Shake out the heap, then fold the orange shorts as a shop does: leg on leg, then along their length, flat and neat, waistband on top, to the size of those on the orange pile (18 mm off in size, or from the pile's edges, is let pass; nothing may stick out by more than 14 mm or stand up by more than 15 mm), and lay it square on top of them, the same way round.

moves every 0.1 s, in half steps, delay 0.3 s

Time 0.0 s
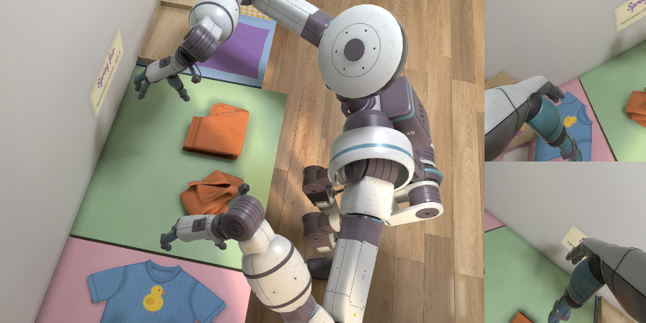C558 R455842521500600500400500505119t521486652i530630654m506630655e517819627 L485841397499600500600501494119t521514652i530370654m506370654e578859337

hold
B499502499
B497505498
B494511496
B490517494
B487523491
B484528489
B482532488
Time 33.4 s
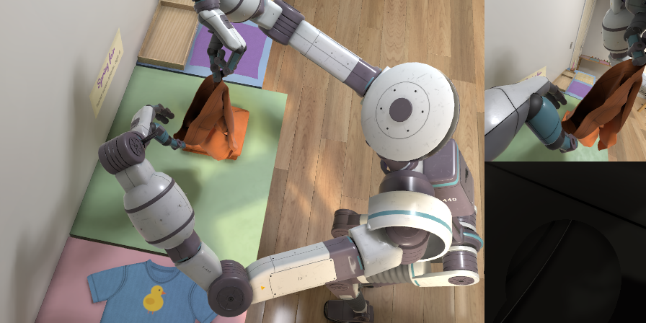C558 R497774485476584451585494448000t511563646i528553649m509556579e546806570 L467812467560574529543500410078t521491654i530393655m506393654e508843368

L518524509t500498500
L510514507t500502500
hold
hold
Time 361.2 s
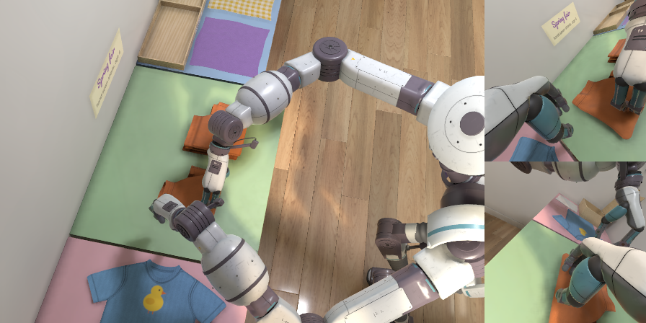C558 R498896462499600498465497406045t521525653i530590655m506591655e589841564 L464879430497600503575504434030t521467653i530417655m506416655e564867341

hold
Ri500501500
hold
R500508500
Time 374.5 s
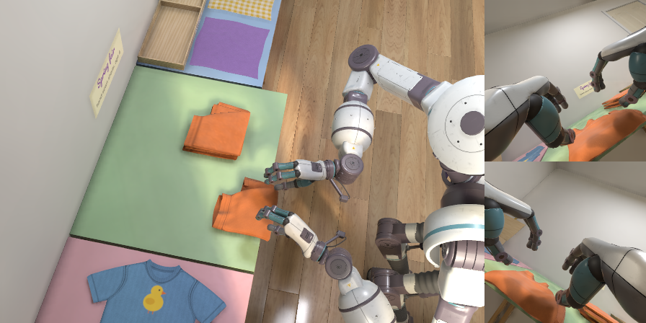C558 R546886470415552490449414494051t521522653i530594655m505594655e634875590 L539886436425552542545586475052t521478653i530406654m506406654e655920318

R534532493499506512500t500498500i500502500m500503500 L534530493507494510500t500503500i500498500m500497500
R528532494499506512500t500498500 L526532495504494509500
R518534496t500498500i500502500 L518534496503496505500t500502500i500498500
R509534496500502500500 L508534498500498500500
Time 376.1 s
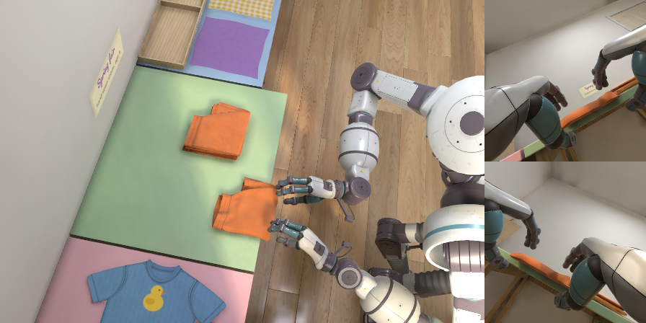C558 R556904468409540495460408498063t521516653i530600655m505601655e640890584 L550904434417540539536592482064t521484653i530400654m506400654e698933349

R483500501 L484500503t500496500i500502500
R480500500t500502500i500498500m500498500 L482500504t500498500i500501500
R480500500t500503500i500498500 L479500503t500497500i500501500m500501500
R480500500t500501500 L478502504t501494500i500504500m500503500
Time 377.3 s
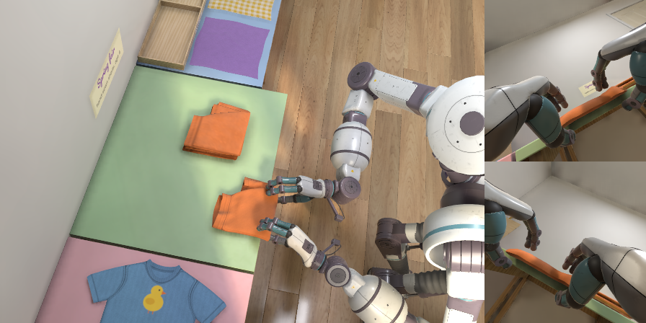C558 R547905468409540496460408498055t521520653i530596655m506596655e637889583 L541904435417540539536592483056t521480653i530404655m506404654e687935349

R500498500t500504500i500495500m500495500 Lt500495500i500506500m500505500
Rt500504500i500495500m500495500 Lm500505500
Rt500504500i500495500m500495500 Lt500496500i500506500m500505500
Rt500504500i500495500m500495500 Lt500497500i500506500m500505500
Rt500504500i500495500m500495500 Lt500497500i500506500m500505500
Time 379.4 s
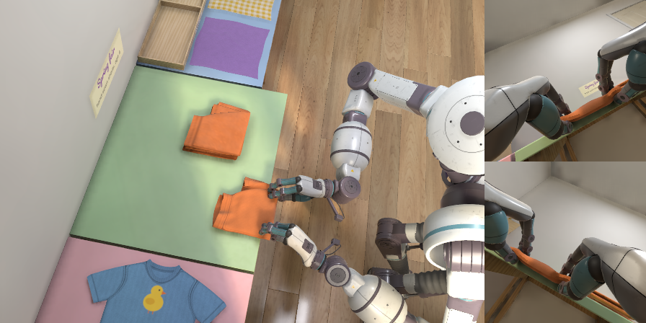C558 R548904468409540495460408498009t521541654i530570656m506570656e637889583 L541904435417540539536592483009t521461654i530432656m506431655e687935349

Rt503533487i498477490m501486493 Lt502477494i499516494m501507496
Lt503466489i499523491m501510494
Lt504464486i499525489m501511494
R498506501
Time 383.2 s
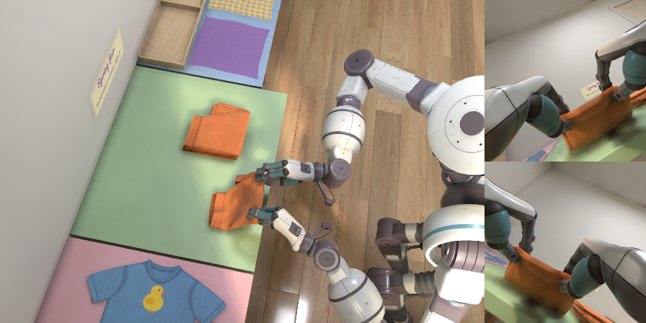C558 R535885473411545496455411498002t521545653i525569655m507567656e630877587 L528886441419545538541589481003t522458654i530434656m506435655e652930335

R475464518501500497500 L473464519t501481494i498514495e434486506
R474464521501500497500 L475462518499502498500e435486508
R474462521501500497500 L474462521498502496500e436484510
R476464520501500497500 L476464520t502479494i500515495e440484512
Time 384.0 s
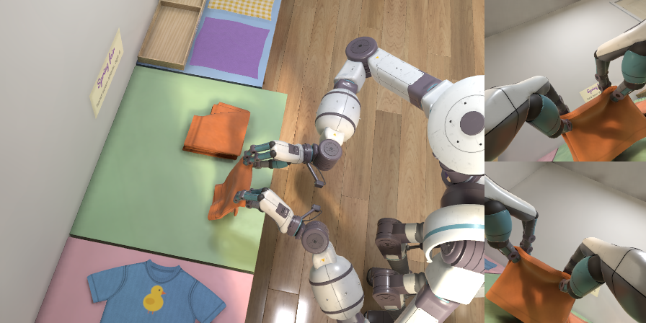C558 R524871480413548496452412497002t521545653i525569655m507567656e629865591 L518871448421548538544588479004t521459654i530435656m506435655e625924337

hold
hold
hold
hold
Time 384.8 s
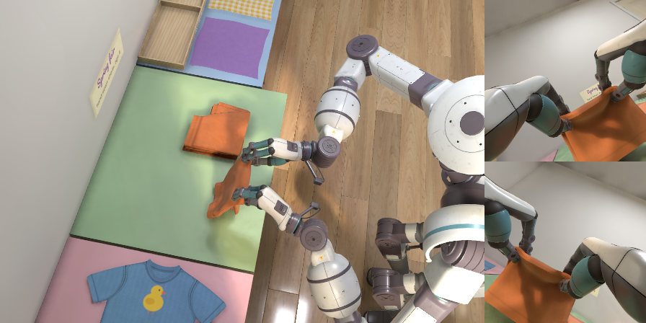C558 R524870481413549496452413498002t521545653i525569655m507567656e629864592 L517870449421549538544587479003t521459654i530435656m505435655e623924337

hold
hold
hold
hold
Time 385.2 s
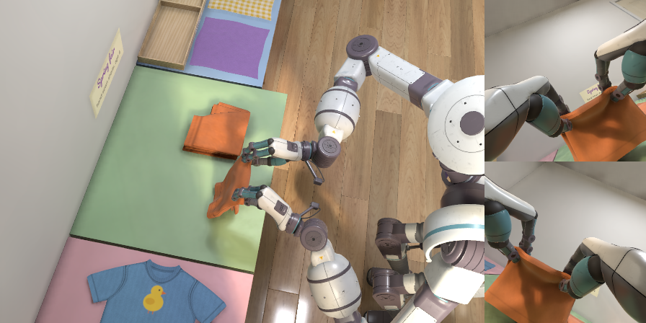C558 R524870481413549496452413498002t521545653i525569655m507567656e629864592 L517870449421549538544587479003t521459654i530435656m505435655e623924337

hold
hold
R490484511501500497500 L492484510499500498500
R480468523 L481468522
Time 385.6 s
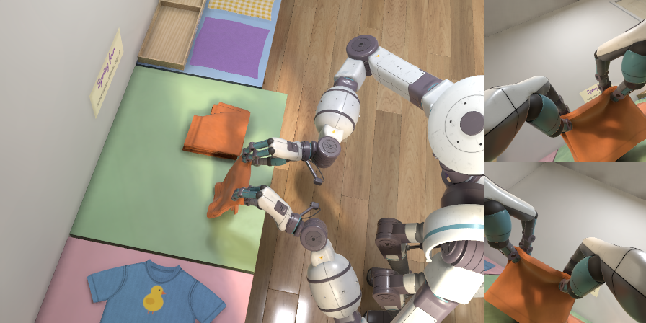C558 R524870481413549496452413498002t521545653i525569655m507567656e629864592 L517870449421549538544587479003t521459654i530435656m505435655e623924337

R475456531501500497500e504456518 L474458530498500496500t502479493i499516494
R478460532 L476460533t502481494i499515495
R478458534498500496500 L478458534497500497500t502479493i499515494
R477460537500500496500 L479460536t501481494i499515495
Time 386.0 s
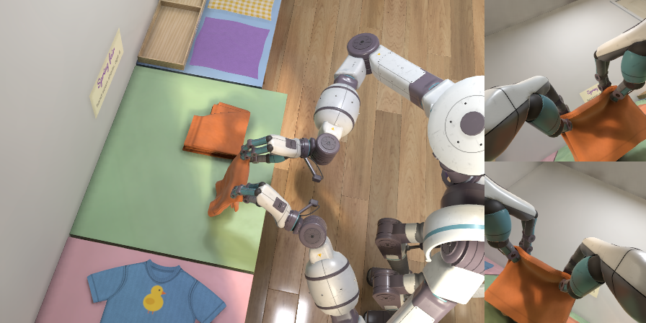C558 R522867483413549496451413498002t521545653i525569655m507567656e629862593 L515867451421549537544587479003t521459654i530435656m505435655e618923339

R477458537500500496500 L477460537498500496500t502479494i499515495
R478464539 L477464537498500496500t502479494i499513495
R478468539499500498500e516466517 L478468539498500496500t502477493i498516494m501507497e445478539
R477474541501500497500 L479474541t502478494i498514495
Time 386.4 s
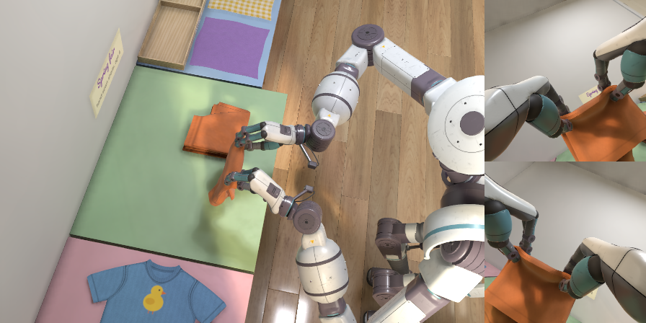C558 R517859490414552496449414498002t521545653i525569655m507567656e631854597 L510859458422551536546586478004t521460654i530436655m505435655e606919346

R477478541500500496500 L479476541499500498500t502477493i498515495
R477484541 L477484541t502478494
R478486543 L478484543499500498500i500515494
R477486546 L478488543499500498500t502481494i500515495m501506497
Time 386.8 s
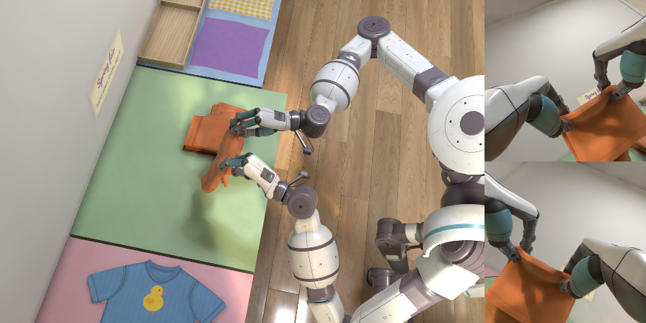C558 R512852498415553496447415497002t521545653i525569655m507567656e634848600 L506852466423553536548585477003t521460654i530436655m505436655e595916355

R479486545499500498500e522480514 L479488545t502480493i500516494
R478490548e522478514 L479488545t501481494i499515495
R480490547 L480490547499500498500
R481490549 L480490547t501480494i499516494e474484543
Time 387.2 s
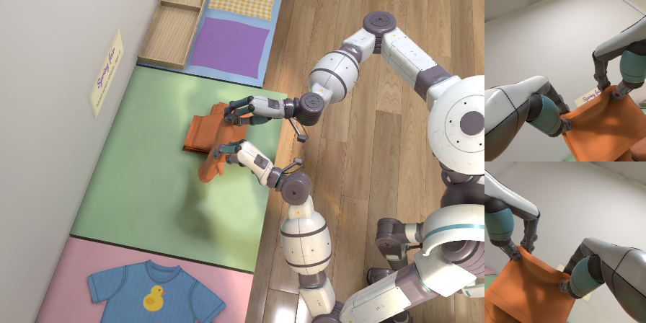C558 R508849506416555496445416498002t521545653i525568655m507567656e638845602 L501849474424555535550584477003t522458654i530434656m506435655e588914365

R481490549501500497500 L480492547t501481495i499515495
R480494547 L480490547t501479493i498516494
R479494545 L481494544
R480496547 L481494544499502498500t501480494i499514495
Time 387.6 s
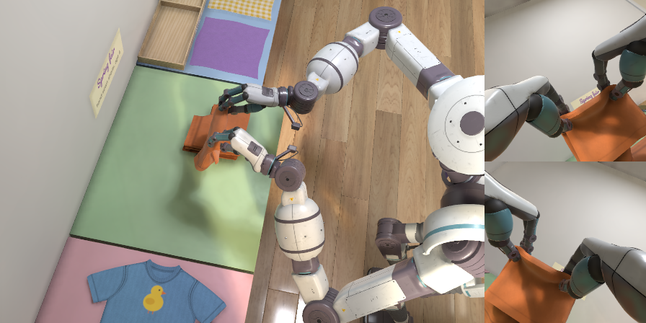C558 R504847515417555496445417498002t521545653i525568655m507567656e642841605 L497848482425556535551583476003t522458654i530434656m506435655e583911374

R481496544 L480496542
R482496541e509488505 L480494542t502478494e480484533
R481496540499500498500 L481496540500500500500t502475492i498516494m500507496e473474519
R480496538 L482498537t502472490i498518492m500508495e468464506
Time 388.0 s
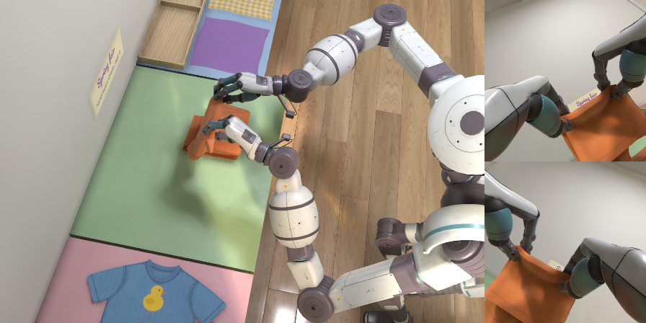C558 R499846525418556496444417497002t521545653i525568655m507567656e646840606 L493846493425557535551582476004t521459654i530436655m506435655e580909383

R481500535 L480498533t502475492i498516494m500507496e472468506
R482502533 L480502533t502473491i497518493m501508496e474468505
R482502533 L482502533t502470489i495520491m501509495e472466502
R482502533500502500500 L480500529t502473491i497519493m501508496e476470505
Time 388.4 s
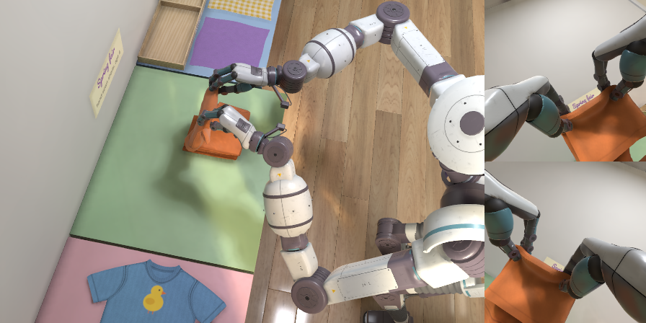C558 R495845534418557496443418498002t521545653i525568655m507567656e647837607 L488846501426557535552582476003t522459654i532436656m505436655e575904388

R483504530 L482504528t502470489i497521491m501509495
R482504528 L482504528t502472490i497520492m501508496
R483504525 L483504525t501479493i496515494m501506497
R485506525 L482504524500502500500t501481494i499514494m501505497
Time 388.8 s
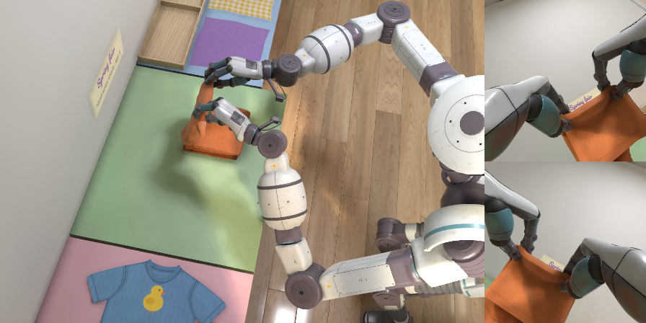C558 R491846540418557496443418498002t521545653i525568655m507567656e648837607 L484846508426557535551582476002t522458654i531435656m505436655e569898389

R485504525 L484504523t503479494i502515495
R486504522 L485504520t502479494i499512495
R487504519500502500500 L487504519
R489504518 L489504518
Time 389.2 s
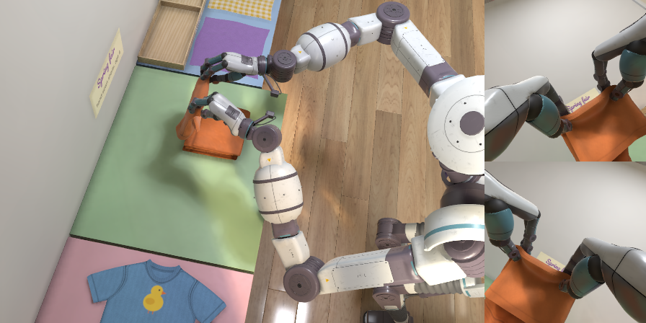C558 R488847546418557496443418498002t521545653i525568655m507567656e647838607 L481847513426557535552582475003t521460654i530437655m506436655e568896394

R492502510 L492502512
hold
hold
L501500497
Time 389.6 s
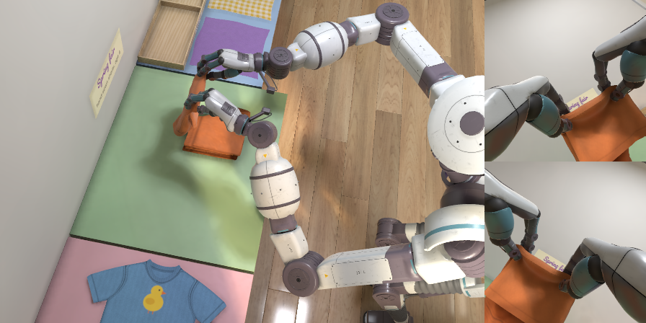C558 R485848550418557497443418498002t521545653i525568655m507567656e647839607 L478848518426557536552582475003t522458654i530434656m506435655e568895398

hold
hold
hold
hold
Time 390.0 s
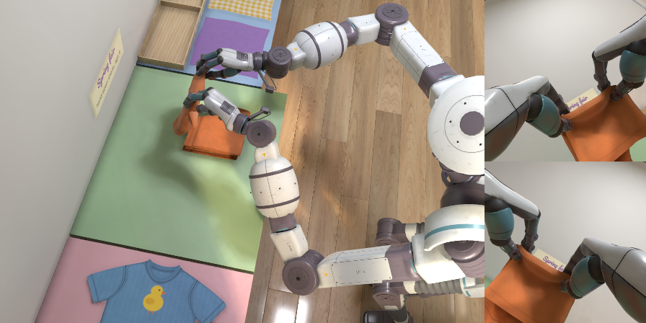C558 R484848550418557497443418498002t521545653i525568655m507567656e647839606 L477848518426557536551582475003t522458654i530434656m506435655e568895398

hold
hold
hold
hold
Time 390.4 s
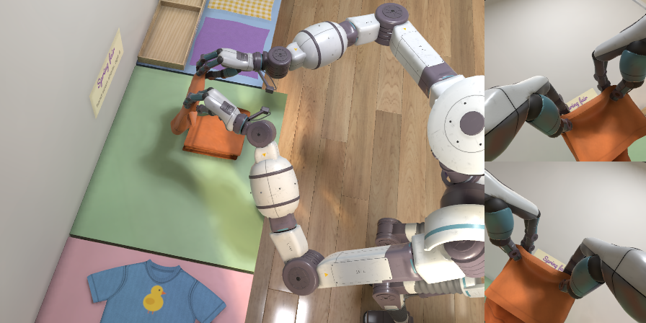C558 R484848550418557497443418498002t521545653i525568655m507567656e647839606 L477848518426557536551582475003t522458654i530434656m506435655e568895398

hold
hold
hold
hold
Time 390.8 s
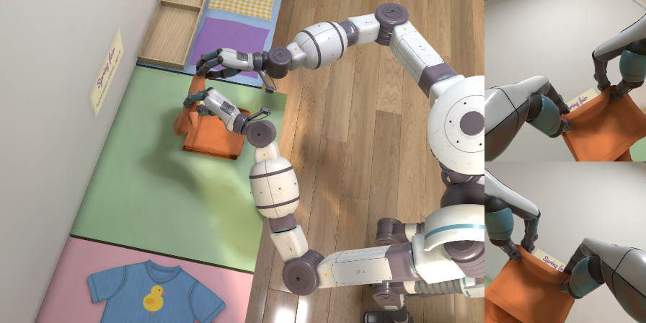C558 R484848550418557497443418498002t521545653i525568655m507567656e647839606 L477848518426557536551582475003t522458654i530434656m506435655e568895398

R495502503 L494502501
R488504503 L486506502
R482508504 L482508504
R481510502 L482510504e496492500
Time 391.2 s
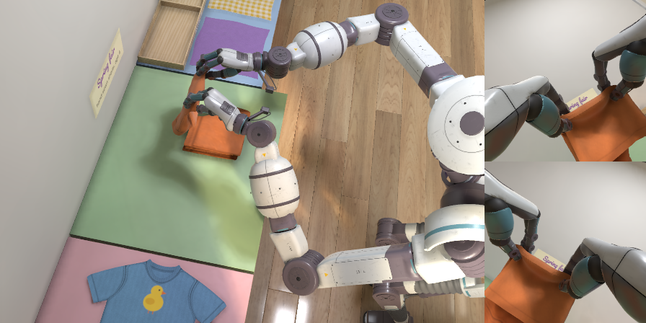C558 R484848550418557497443418498002t521545653i525568655m507567656e646839606 L477848518426557536551582475003t522458654i530434656m506435655e568895398

R482514504 L482510504
R484514503 L483512501
R486516502 L486516502
R490516502 L490516502
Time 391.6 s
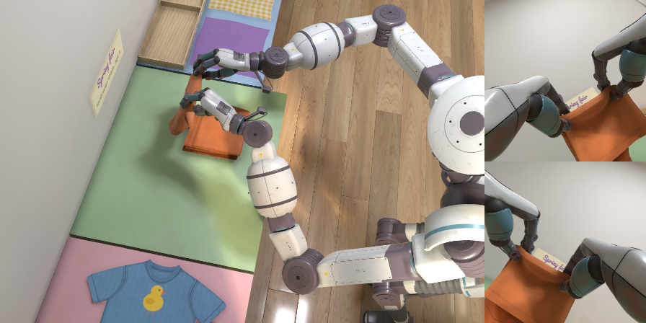C558 R481849551418557497443418498002t521545653i525568655m507567656e644840605 L474850519426557536552582475003t522458654i530434656m506435655e568895399

R495520503 L494520501
R500524500 L500524500
R502526499e502512499 L502528499
R503530501e502512499 L503530501
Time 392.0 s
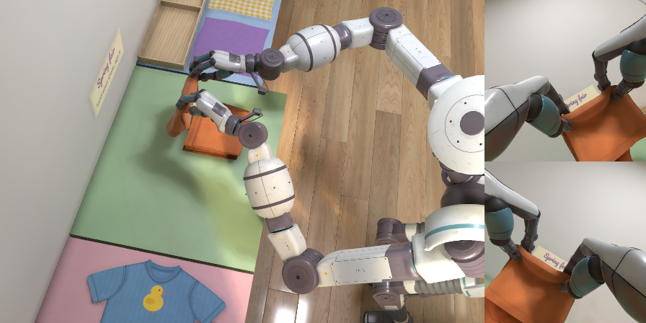C558 R478852551418557497443418498002t521545653i525568655m507567656e642843604 L471852519426557536551582475003t522458654i530434656m506435655e568895399

R504530500 L504528498
R506528499 L506526499
R512524497 L514524496
R520524495 L520522495
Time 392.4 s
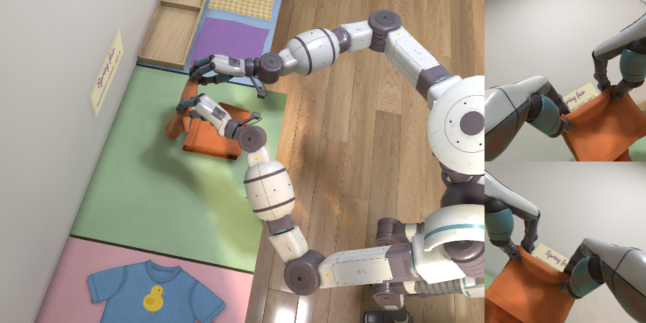C558 R478858551418557497443418498002t521545653i525568655m507567656e642845604 L471858519426557536551582475003t522458654i530434656m506435655e570898399

R526520495 L526520495e514516487
R531518495 L529520496
R529516496 L531516495
R528518494 L528518494
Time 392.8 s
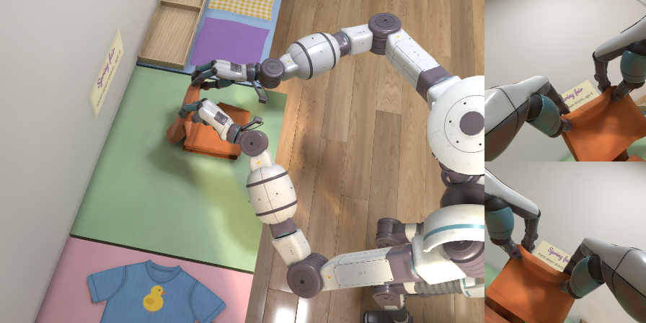C558 R481863551418557497443418499002t521545653i525568655m507567656e644849604 L474863519426557536551582475003t522458654i530434656m506435655e573902398

R526514495 L526516495
R528514494 L526514495
R528512494e521496508 L529512496
R528512494 L528510494
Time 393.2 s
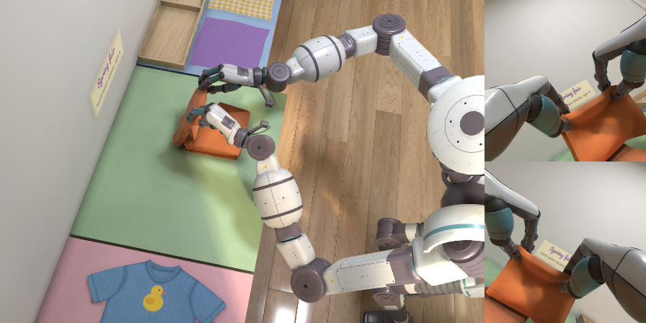C558 R487867550418557497443418499002t521545653i525568655m507567656e649850605 L480867518426557536551582475003t522458654i530434656m506435655e576906395

R526510495 L526510495
R524508495 L526510495e510510489
R524508495 L524510495
R522508496 L522506494
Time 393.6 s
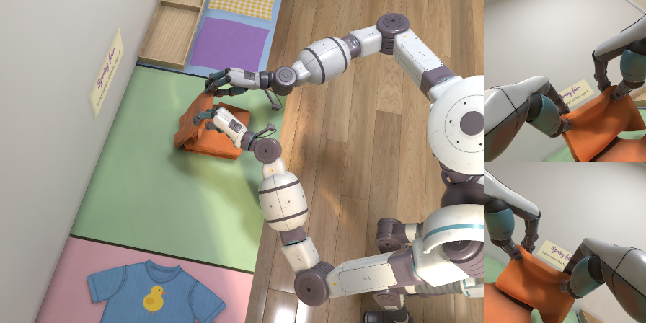C558 R492870549418557497443418499002t521545653i525568655m507567656e653850606 L485870516426557536551582475003t522458654i530434656m506435655e580909394

R522508494 L520508495
R520508495 L520508495
R518510496 L518510496
R516508497 L516508497
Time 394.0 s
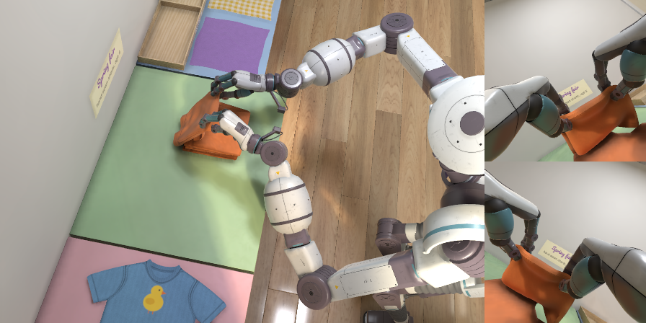C558 R497871548418557497443418499002t521545653i525568655m507567656e657851607 L490872515426557536551582475003t522458654i530434656m506435655e582911392

R514508498 L514508498
R513508499 L513506499
L508504498
hold
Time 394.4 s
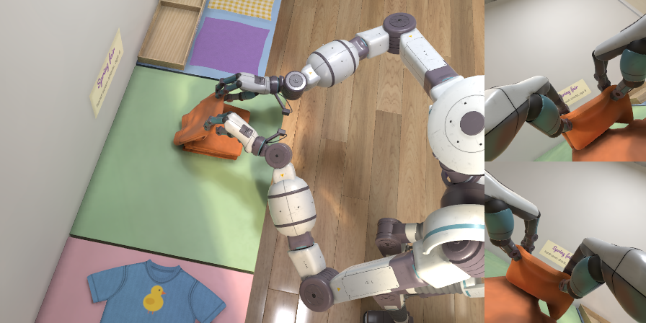C558 R501873547418557497443418499002t521545653i525568655m507567656e659851608 L493873515426557536551582475003t522458654i530434656m506435655e584914391

hold
hold
R506502499 L504502500
R512506497 L510506498
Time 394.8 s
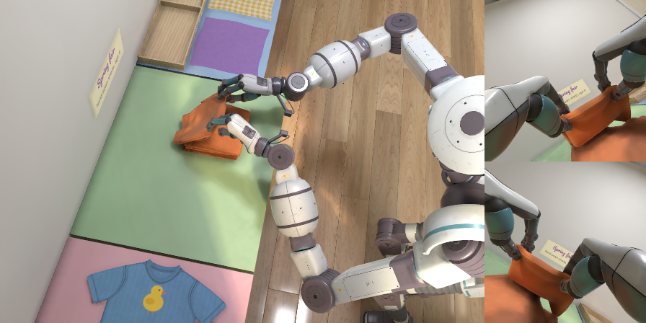C558 R503874547418557497443418499002t521545653i525568655m507567656e661851608 L496874514426557536551582475003t522458654i530434656m506435655e586915390

R516508497 L516510497
R516508497 L516510497e507506490
R516512497 L518510496
R518514496e511494504 L518512496
R520514495 L521516497
